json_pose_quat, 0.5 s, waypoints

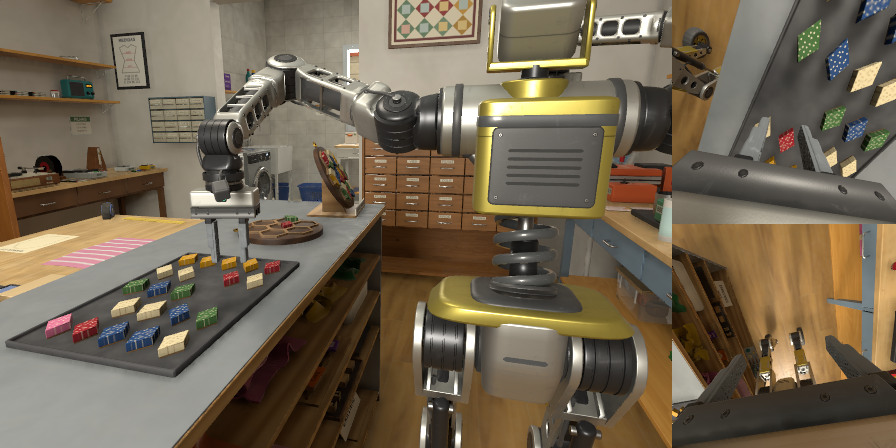R 394 -89 295, 0 0 -100, 0 -100 0, 110. L -115 501 81, 1 0 -100, -25 97 0, 41. Base. Camera -755 106 313, 93 28 -24, 29 -96 -1
{"right": {"position": [0.394, -0.089, 0.295], "rotation": [0.001, -1.000, 0.001, 0.000], "gripper": 0.110}, "left": {"position": [-0.115, 0.501, 0.081], "rotation": [0.004, -0.128, 0.992, 0.000], "gripper": 0.041}, "base": [0.000, 0.000, 0.000]}

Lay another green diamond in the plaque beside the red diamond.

{"right": {"rotation": [0.000, -1.000, 0.001, -0.001]}, "left": {"position": [-0.216, 0.482, 0.071], "rotation": [0.001, -0.217, 0.976, 0.001]}}
